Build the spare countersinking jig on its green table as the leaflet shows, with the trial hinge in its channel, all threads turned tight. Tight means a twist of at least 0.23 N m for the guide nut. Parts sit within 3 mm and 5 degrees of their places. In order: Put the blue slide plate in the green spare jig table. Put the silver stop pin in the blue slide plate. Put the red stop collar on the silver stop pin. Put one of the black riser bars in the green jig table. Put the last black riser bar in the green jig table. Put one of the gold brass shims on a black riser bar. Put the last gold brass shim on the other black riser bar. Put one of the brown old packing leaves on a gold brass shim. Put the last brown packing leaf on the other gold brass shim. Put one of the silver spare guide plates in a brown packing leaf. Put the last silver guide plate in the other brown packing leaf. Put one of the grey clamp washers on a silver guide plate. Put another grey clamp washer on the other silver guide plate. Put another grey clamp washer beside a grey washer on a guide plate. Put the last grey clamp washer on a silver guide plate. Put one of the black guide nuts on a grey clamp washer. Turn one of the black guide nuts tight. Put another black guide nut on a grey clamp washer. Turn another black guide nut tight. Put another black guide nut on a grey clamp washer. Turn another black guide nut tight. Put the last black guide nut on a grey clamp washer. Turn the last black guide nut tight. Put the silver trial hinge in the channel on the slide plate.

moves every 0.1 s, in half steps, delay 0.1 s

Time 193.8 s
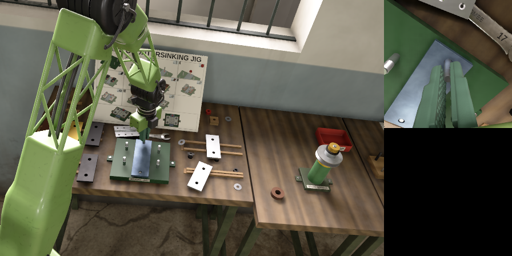C543 R490743483500600500564500577008e463583425

R500506500
R500506500
hold
hold
hold
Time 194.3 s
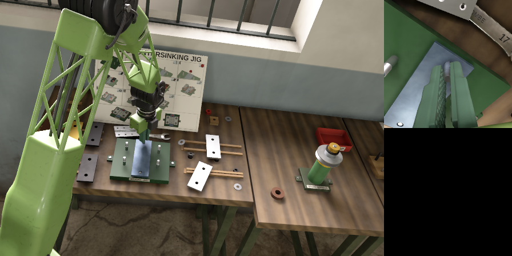C543 R490744483500600500564500577008e463583426

R500504500
R500510500
R500512500
R500510500
R500508500
R500508500
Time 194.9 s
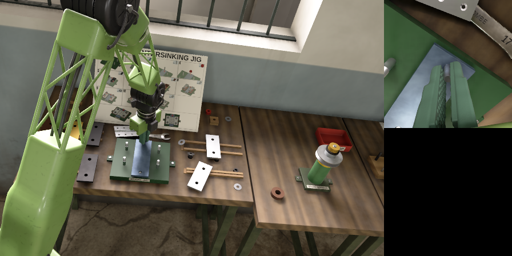C543 R490746483500600500564500577008e464584428

hold
hold
R500502500500500500510
hold
hold
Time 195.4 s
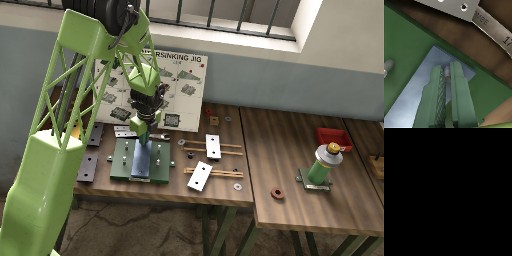C543 R490747483500600500564500577012e464585429

hold
R500496500
R500478500
R504458500
R526444504500496502500
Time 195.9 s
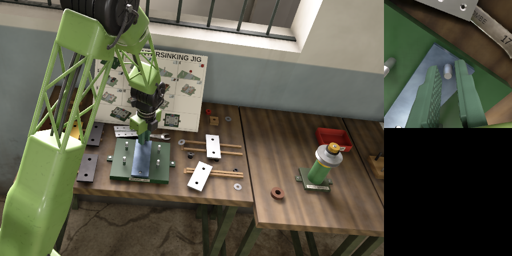C543 R490744483500600500564500577018e464584428

R553444511500490504500
R581462513500484504500
R597486516500478506500
R607502522500476508500
R607500520500476506500
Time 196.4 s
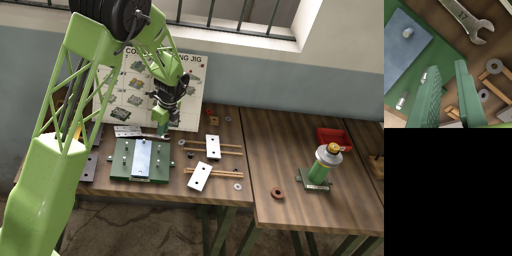C543 R509735486496600500553502585018e470583422

R607500520502478506500
R607502520502478506500
R609502520502476506500
R607500522502476506500
R606500526502478506500
